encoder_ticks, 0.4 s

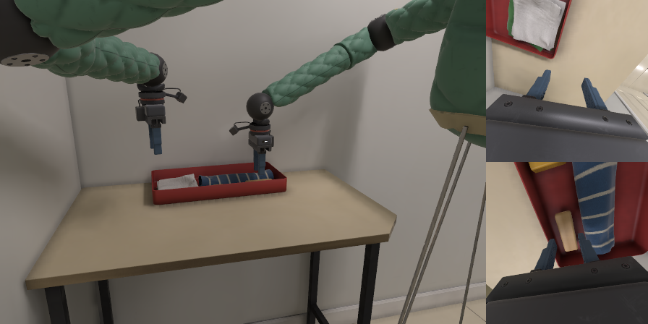R joints 81 28 -113 95 78 -63 8, 741 -50 77, 0 0 -100, 90 -44 0, 42. L joints 69 49 -82 96 74 -83 -60, 807 285 194, 1 0 -100, -95 31 -1, 61. Torso joints 864. Base. Camera -55 697 417, 73 -62 -28, -65 -76 0
2970,2361,758,3131,2932,1328,2142,42,2832,2601,1111,3142,2895,1107,1362,61,864,0,0,2048

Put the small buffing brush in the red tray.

2988,2391,763,3183,2921,1317,2169,53,2832,2601,1111,3142,2895,1107,1362,61,864,0,0,2048
